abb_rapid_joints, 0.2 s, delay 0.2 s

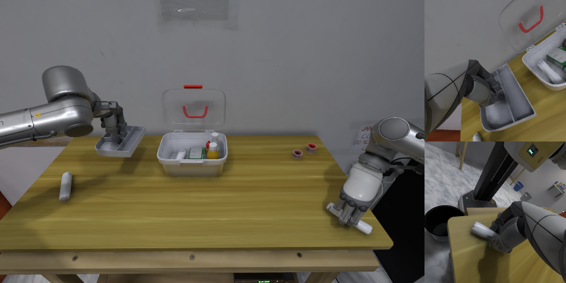R joints 46 67 -40 106 117 -100 -92, 502 -331 769, 0 0 -100, -76 65 0, 15, tips 16 33 134, 25 64 135, 7 65 135, -11 45 65. L joints 56 78 -52 122 57 -73 65, 641 342 892, 0 0 -100, -100 -8 0, 0, tips 17 -42 134, 26 -56 135, 7 -58 135, -12 -47 60. Torso joints 560. Base. Head 5 37. Camera 142 8 1273, 80 7 -60, 9 -100 0
T_ROB_R: MoveAbsJ [45.6,67.2,-39.9,105.8,116.9,-99.7,-91.6], vmax, fine, tool0;
T_ROB_R: g_MoveTo 14.6;
T_ROB_R: Set_thumb [15.8,33.5,133.6];
T_ROB_R: Set_index [25.2,63.6,135.0];
T_ROB_R: Set_middle [7.1,64.9,134.6];
T_ROB_R: Set_ring [-10.7,44.6,65.0];
T_ROB_L: MoveAbsJ [56.4,78.1,-51.8,121.9,57.4,-73.3,65.1], vmax, fine, tool0;
T_ROB_L: g_MoveTo 0.0;
T_ROB_L: Set_thumb [17.2,-42.4,133.9];
T_ROB_L: Set_index [26.1,-56.0,135.1];
T_ROB_L: Set_middle [6.6,-57.6,134.7];
T_ROB_L: Set_ring [-11.6,-47.1,60.2];
Set_torso [560.4];
Set_base [0.0,0.0,0.0];
Set_head [5.0,36.7];

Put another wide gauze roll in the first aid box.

T_ROB_R: MoveAbsJ [48.3,67.6,-38.1,107.0,120.3,-98.8,-84.7], vmax, fine, tool0;
T_ROB_R: g_MoveTo 13.8;
T_ROB_R: Set_thumb [16.0,33.7,133.5];
T_ROB_R: Set_index [25.2,62.8,134.9];
T_ROB_R: Set_middle [7.1,64.8,135.3];
T_ROB_R: Set_ring [-10.7,43.6,68.0];
T_ROB_L: Set_thumb [14.3,-54.5,129.7];
T_ROB_L: Set_index [24.2,-48.9,132.3];
T_ROB_L: Set_middle [6.3,-53.0,132.3];
T_ROB_L: Set_ring [-11.1,-46.5,60.3];
Set_base [-0.1,0.0,0.0];
Set_head [4.9,36.7];
